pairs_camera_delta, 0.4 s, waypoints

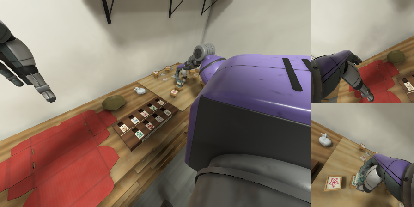R 158 -143 658, 0 73 68, -45 -60 66, 29, tips 15 23 124, 24 65 125, 6 69 125, -10 43 56. L -257 -38 231, 0 73 69, 79 42 -44, 96, tips 15 12 123, 21 -106 124, 4 -106 125, -13 -107 122. Base. Head -52 43. Camera 1239, 0 -73 -68

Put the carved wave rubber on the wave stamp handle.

R: position x=-1 y=+0 z=+0 rotation rx=+0.2 ry=-0.2 rz=+0.2 grip=-14 thumb thumb_x=+1 thumb_y=+20 thumb_z=-5 index index_x=-1 index_y=-10 index_z=-3 middle middle_x=+0 middle_y=-10 middle_z=-3 ring ring_x=+0 ring_y=-1 ring_z=+1 | L: position x=+0 y=+0 z=-1 rotation rx=-0.2 ry=+0.0 rz=+0.0
